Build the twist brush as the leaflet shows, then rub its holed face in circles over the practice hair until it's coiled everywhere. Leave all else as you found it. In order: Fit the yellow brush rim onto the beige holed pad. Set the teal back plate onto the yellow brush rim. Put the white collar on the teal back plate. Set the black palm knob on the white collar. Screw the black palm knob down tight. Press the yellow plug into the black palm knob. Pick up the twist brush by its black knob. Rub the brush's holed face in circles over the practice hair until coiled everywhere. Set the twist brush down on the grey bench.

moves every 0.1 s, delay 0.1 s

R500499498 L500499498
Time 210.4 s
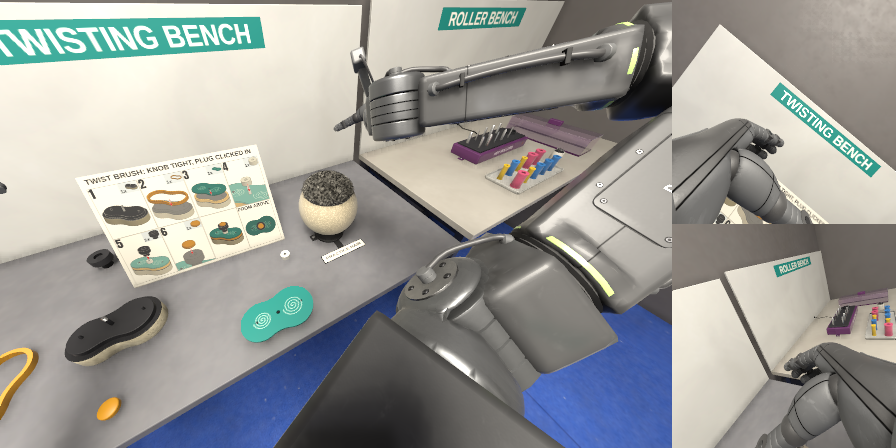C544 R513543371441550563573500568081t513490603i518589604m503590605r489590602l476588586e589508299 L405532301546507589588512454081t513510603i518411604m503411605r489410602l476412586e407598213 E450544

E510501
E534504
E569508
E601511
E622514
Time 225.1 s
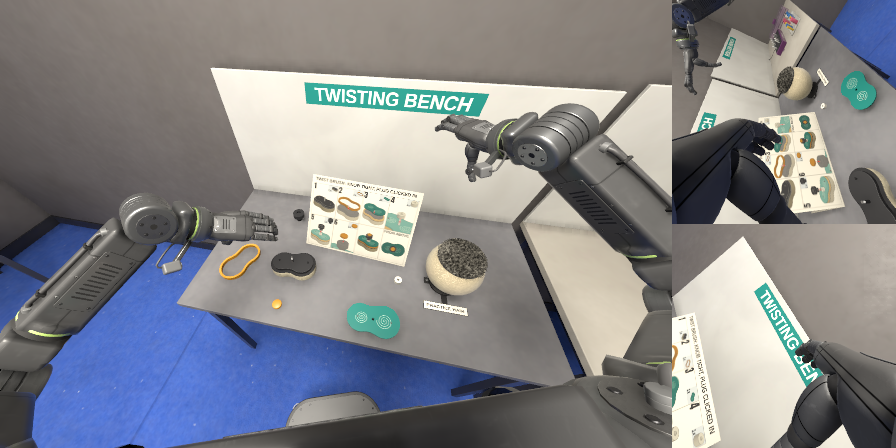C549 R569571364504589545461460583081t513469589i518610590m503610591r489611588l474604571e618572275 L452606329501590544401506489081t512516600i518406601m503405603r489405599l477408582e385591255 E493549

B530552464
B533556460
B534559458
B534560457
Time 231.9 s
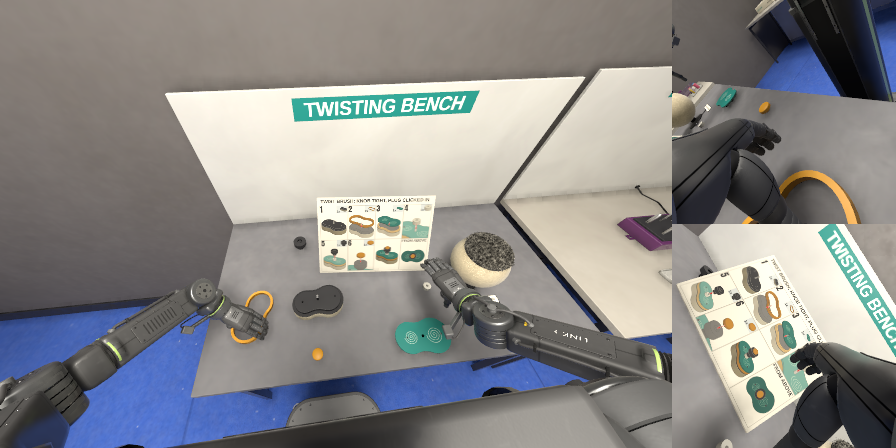C549 R574653322509592538461468586081t513478597i518601597m503602598r489602595l476599577e628578246 L434685302500600500404500528081t512516600i518406601m503405603r489405599l477408582e397602251 E493549

R489535458483510505500 L495495539
R489541456481511506500 L496500540
R489546457480512506500 L497504535
R490549460480512506500 L498505522
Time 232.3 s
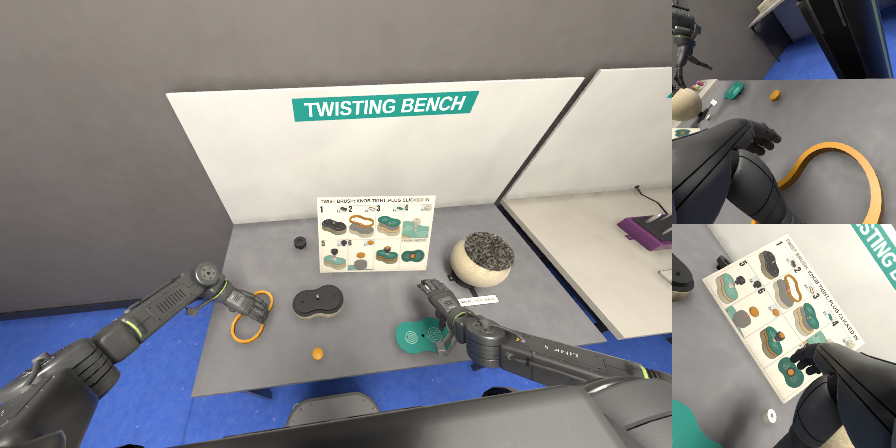C549 R571665309507598519473483595081t513478597i518601597m503602598r489602595l476599577e626584243 L433685314500600500404500528081t512516600i518406601m503405603r489405599l477408582e404604261 E493549

R491551466480512506500
R493549474482510505500 L499501503
R495544483485509505500 L499500500500500500500
R497530491490506503500
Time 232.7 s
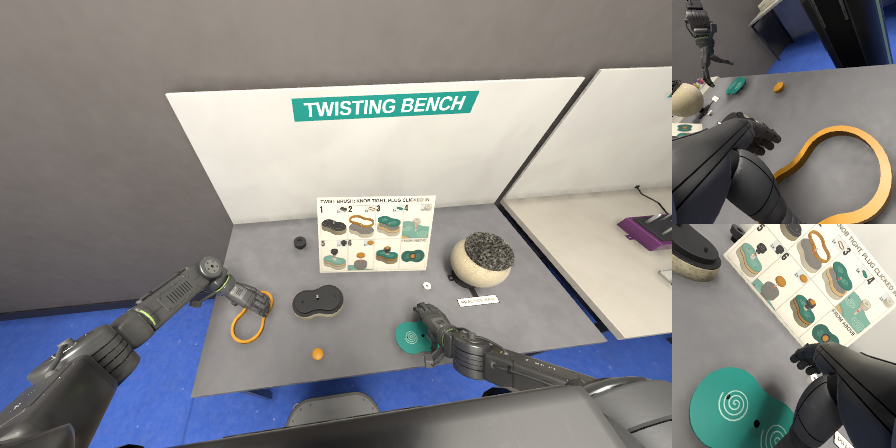C549 R568681299502600499485501599081t513478597i518601597m503602598r489602595l476599577e621593240 L432685317500600500404500528081t512516600i518406601m503405603r489405599l477408582e407604264 E493549

hold
R500506498
R500501499499500500500
hold
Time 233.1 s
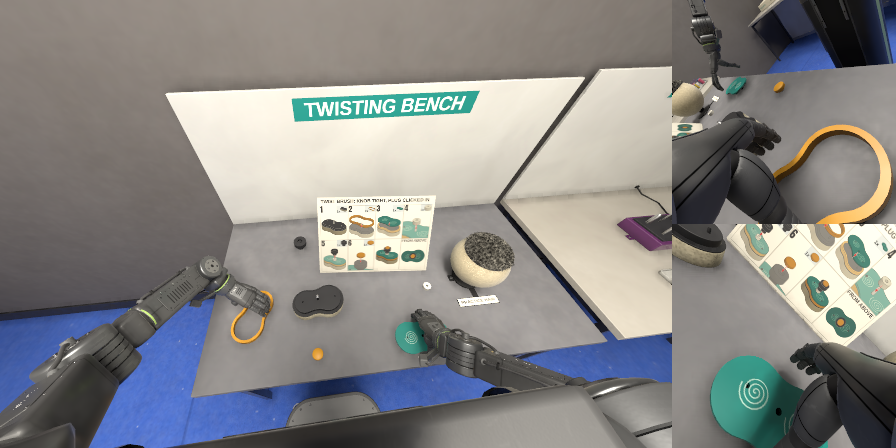C549 R568685298501600494488506599081t513478597i518601597m503602598r489602595l476599577e619596240 L432685317500600500404500528081t512516600i518406601m503405603r489405599l477408582e407604264 E493549

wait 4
R500500499
R501500499
hold
hold
hold
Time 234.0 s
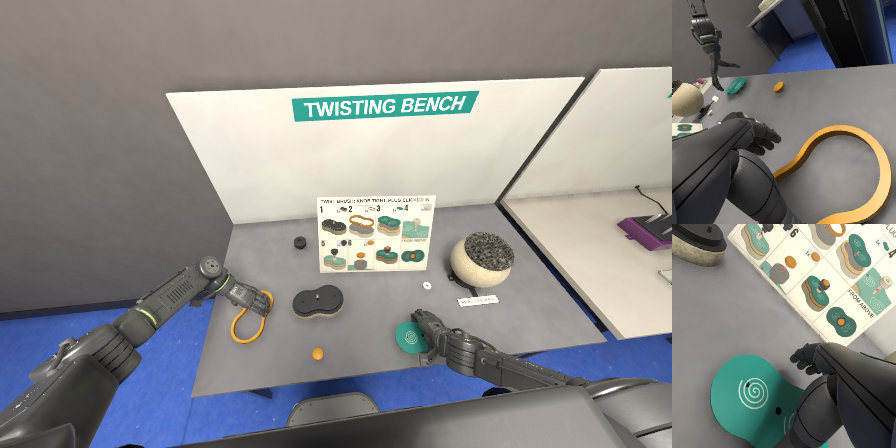C549 R568685298501600494488506599081t513478597i518601597m503602598r489602595l476599577e619596241 L432685317500600500404500528081t512516600i518406601m503405603r489405599l477408582e407604264 E493549

hold
L500506498
L500514498
L500521497
L500523498
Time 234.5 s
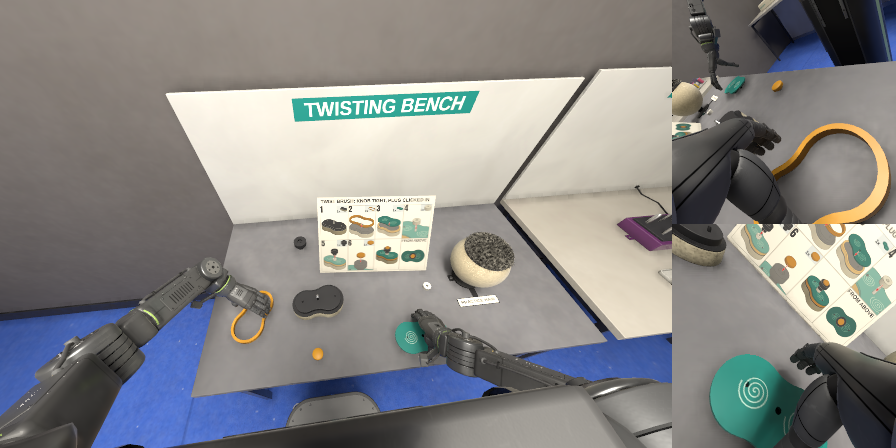C549 R568685298501600494488506599081t513478597i518601597m503602598r489602595l476599577e619596241 L432689317500600499404501528081t512516600i518406601m503405603r489405599l477408582e410605265 E493549

L500521499
L500517499
L500513499
L500509499
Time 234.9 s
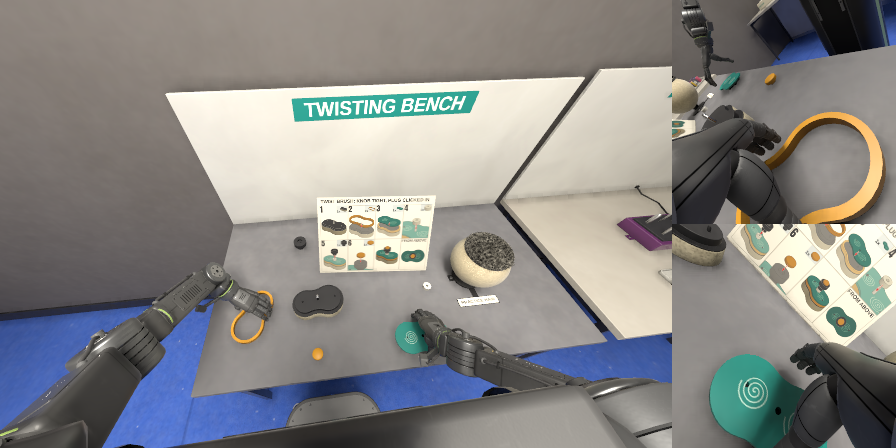C549 R568685298501600494488506599081t513478597i518601597m503602598r489602595l476599577e619596241 L432695317500600499404501528081t512516600i518406601m503405603r489405599l477408582e415607268 E493549

hold
hold
hold
hold
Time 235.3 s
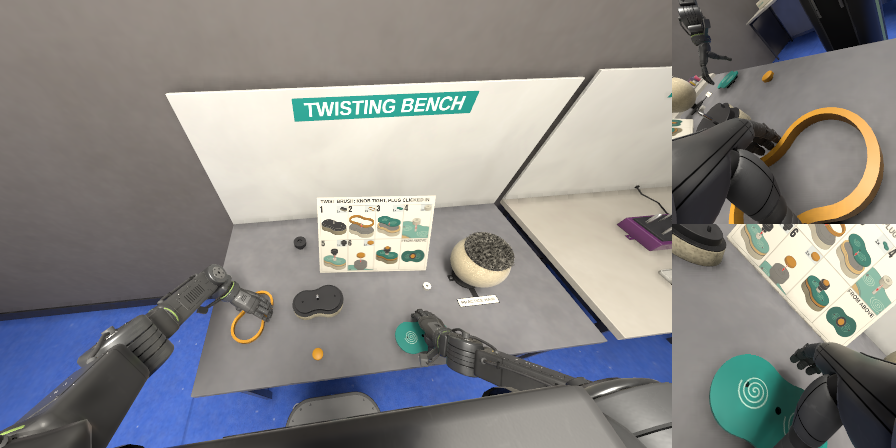C549 R568685298501600494488506599081t513478597i518601597m503602598r489602595l476599577e619596241 L432696317500600500404500528081t512515601i518406601m503405603r489405599l477408582e417607269 E493549

Lt500497501i500502501m500504501r500504502
Lt501490504i501505502m500506501r499506502
Lt501495502i501505502
Lt502490503i500505502m500506501r500506502
Lt502492503i500506502m500506501r500506501
Lt502490503m500506501
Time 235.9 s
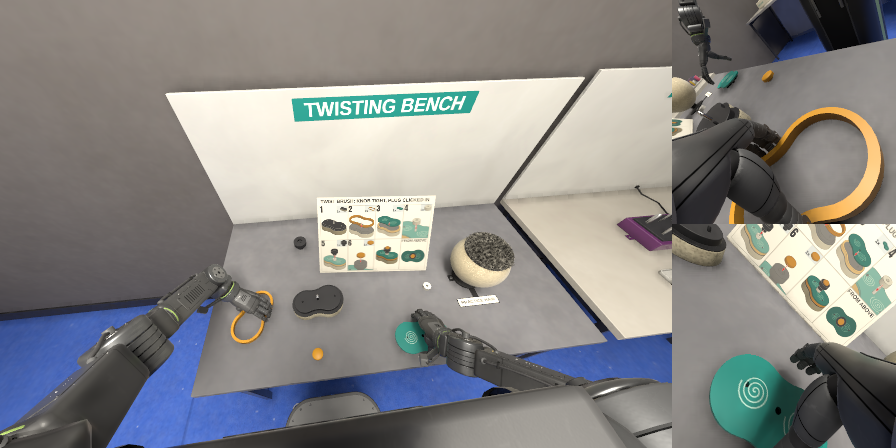C549 R568685298501600494488506599081t513478597i518601597m503602598r489602595l476599577e619595241 L432696317500600500404500528081t514509603i518410603m503412604r489411601l477408582e417607269 E493549

L500500499t500491502m500506500r500506501
Lt499489503i500503501r500506501
Lm499506501
Lm499506500
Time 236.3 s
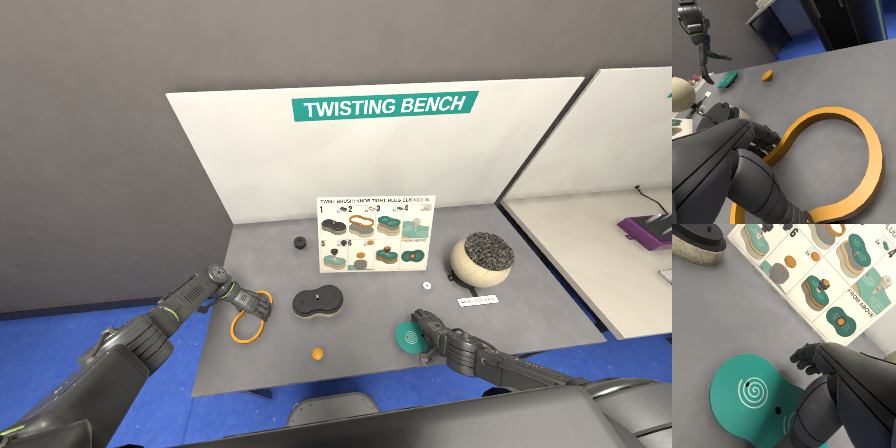C549 R568686298501600494488506599081t513478597i518601597m503602598r489602595l476599577e619596241 L432696317500600500404500528081t515511603i518411603m503415604r489413602l477408582e417607269 E493549

hold
hold
L500494498
L500487499500498500500
L503477499500490500500
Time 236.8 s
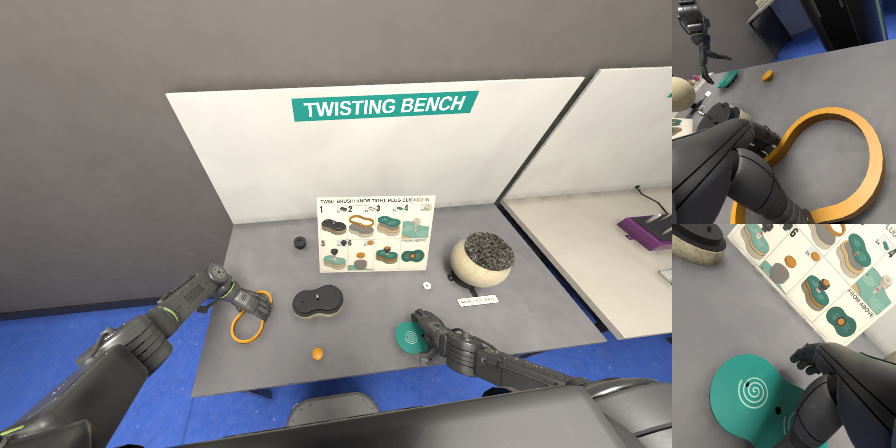C549 R568686298501600494488506599081t513478597i518601597m503602598r489602595l476599577e619596241 L432695317500600500404500528081t515511603i518412604m502415604r489414602l477408582e415607268 E493549

L507470500501479500500e462492471
L516465501501469500500
L525464502500463499500
L533466504500459499500
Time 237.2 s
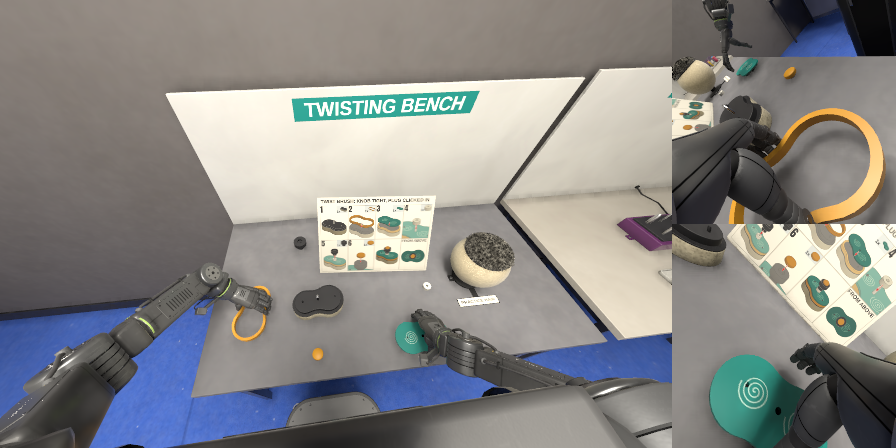C549 R568686298501600494488506599081t513478597i518601597m503602598r489602595l476599577e619596241 L436686318498600500400498502081t515511603i518412604m502415604r489414602l477408582e404605258 E493549

R500500500 L539470505500457499500
L543475506501457499500
L545478506501457499500
L547481507501457498500
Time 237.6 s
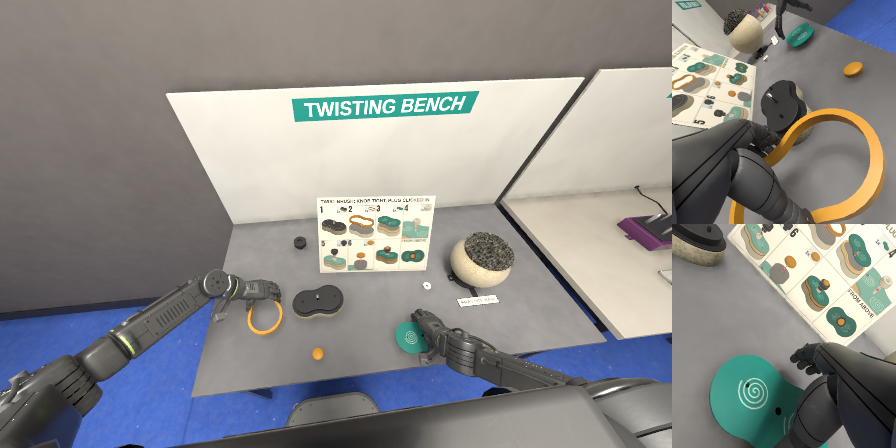C549 R568686298501600494488506599081t513478597i518601597m503602598r489602595l476599577e619596241 L448678320498600499410497457081t515511603i518412604m502415604r489414602l477408582e399603251 E493549

L548483507501457498500
L550486508502457498500
L550489509502457499500
L549493509502456499500
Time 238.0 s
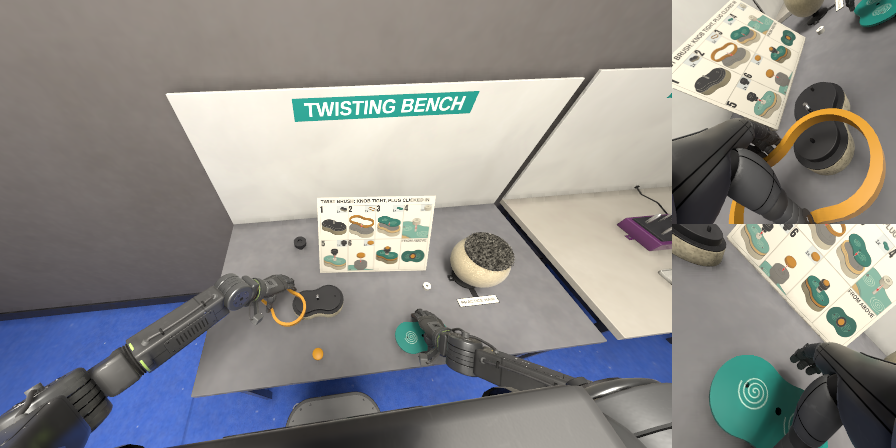C549 R568686298501600494488506599081t513478597i518601597m503602598r489602595l476599577e619596241 L464673322499600499438499422081t515511603i518412604m502415604r489414602l477408582e405611248 E493549

L547496509501455500500
L546502508501455500500
L545508508501455500500
L538518506501457500500
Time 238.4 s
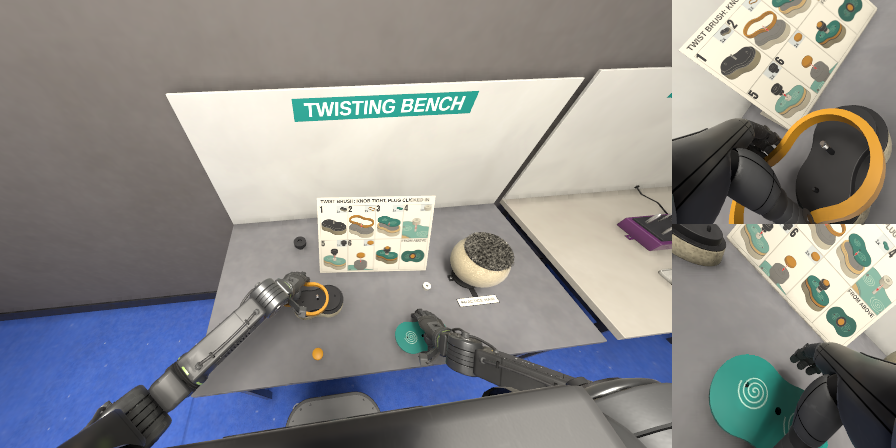C549 R568686298501600494488506599081t513478597i518601597m503602598r489602595l476599577e619596241 L478673326500600500480500402081t515511603i518412604m502415604r489414602l477408582e427624244 E493549

L530525504500461501500
L519522501500472501500
hold
hold
